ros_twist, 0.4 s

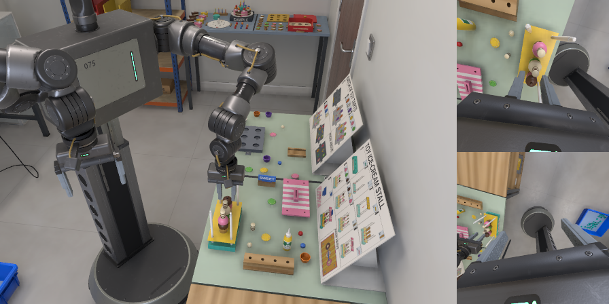R 415 -260 436, 0 0 -100, -47 -88 0, 110. L 490 107 167, 0 -1 -100, -84 -55 1, 32. Base. Camera 1069 -507 1019, -53 58 -62, 74 67 -2

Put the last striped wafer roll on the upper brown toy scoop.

right_twist: {linear: {x: 0.000, y: 0.000, z: 0.000}, angular: {x: 0.00, y: 0.00, z: 0.00}}
right_gripper: {position: 0.110}
left_twist: {linear: {x: 0.089, y: 0.073, z: -0.046}, angular: {x: 0.02, y: 0.00, z: -0.02}}
left_gripper: {position: 0.032}
cmd_vel: {linear: {x: 0.000, y: 0.000}, angular: {z: 0.000}}
